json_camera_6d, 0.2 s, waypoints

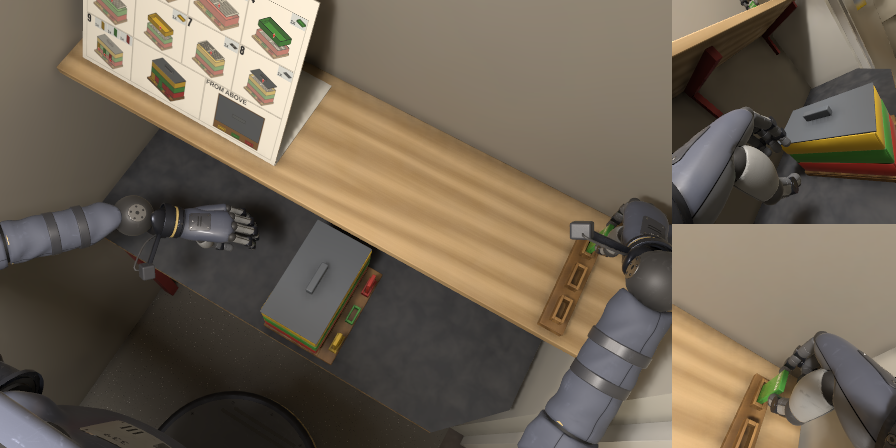R 421 17 936, -3 23 97, 51 -83 21, 15, tips 15 25 124, 15 66 125, 6 45 64, -10 42 57, -22 42 52. L -194 42 1217, 38 31 87, -92 16 35, 37, tips 15 -21 124, 21 -73 125, 4 -73 125, -13 -73 122, -28 -75 109. Base. Camera 2115, 3 -35 -94
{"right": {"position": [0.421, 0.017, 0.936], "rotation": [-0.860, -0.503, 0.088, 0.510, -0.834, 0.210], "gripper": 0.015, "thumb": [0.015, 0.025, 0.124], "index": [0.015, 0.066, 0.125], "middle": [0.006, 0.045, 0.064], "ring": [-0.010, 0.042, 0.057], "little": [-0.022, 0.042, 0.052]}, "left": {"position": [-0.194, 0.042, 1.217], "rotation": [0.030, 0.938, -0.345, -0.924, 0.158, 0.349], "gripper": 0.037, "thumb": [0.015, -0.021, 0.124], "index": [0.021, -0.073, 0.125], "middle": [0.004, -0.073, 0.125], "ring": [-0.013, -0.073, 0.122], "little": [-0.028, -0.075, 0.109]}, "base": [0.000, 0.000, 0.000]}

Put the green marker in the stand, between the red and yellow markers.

{"right": {"position": [0.421, 0.010, 0.917], "rotation": [-0.857, -0.507, 0.091, 0.515, -0.832, 0.208], "gripper": 0.000, "thumb": [0.016, 0.034, 0.123], "index": [0.016, 0.058, 0.124], "middle": [0.006, 0.045, 0.064], "ring": [-0.010, 0.043, 0.056], "little": [-0.021, 0.041, 0.052]}, "left": {"position": [-0.195, 0.042, 1.218], "rotation": [0.019, 0.938, -0.345, -0.927, 0.146, 0.345], "gripper": 0.037, "thumb": [0.015, -0.021, 0.124], "index": [0.021, -0.073, 0.125], "middle": [0.004, -0.073, 0.125], "ring": [-0.013, -0.073, 0.122], "little": [-0.028, -0.075, 0.109]}, "base": [0.000, 0.000, 0.000]}
